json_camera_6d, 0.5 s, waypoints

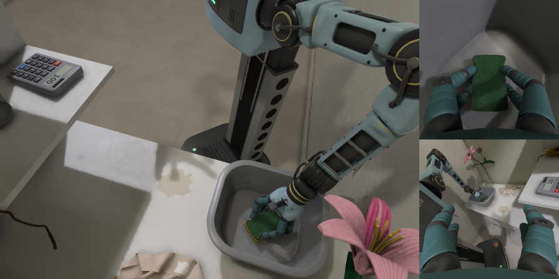R -211 -413 665, 39 91 -15, -91 41 6, 112, tips 19 -66 131, 19 66 131, -19 66 131, -19 -66 131. L 151 232 725, -47 68 56, -48 -73 49, 41, tips 19 28 132, 19 -29 132, -19 -31 131, -19 33 131. Camera 749, 6 -58 -81
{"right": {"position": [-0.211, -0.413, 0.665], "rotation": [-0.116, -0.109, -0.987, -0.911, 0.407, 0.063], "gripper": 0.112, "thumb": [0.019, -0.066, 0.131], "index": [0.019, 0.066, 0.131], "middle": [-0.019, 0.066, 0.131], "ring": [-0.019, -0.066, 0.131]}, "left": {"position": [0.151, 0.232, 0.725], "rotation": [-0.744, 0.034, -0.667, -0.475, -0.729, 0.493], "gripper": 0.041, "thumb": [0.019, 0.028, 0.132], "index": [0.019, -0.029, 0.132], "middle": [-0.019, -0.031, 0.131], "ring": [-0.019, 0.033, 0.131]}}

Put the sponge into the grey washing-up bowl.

{"right": {"position": [-0.211, -0.412, 0.665], "rotation": [-0.116, -0.110, -0.987, -0.912, 0.407, 0.062], "gripper": 0.112, "thumb": [0.019, -0.066, 0.131], "index": [0.019, 0.066, 0.131], "middle": [-0.019, 0.066, 0.131], "ring": [-0.019, -0.066, 0.131]}, "left": {"position": [0.151, 0.232, 0.725], "rotation": [-0.745, 0.034, -0.667, -0.475, -0.729, 0.493], "gripper": 0.110, "thumb": [0.019, 0.065, 0.131], "index": [0.019, -0.066, 0.131], "middle": [-0.019, -0.066, 0.131], "ring": [-0.019, 0.066, 0.131]}}
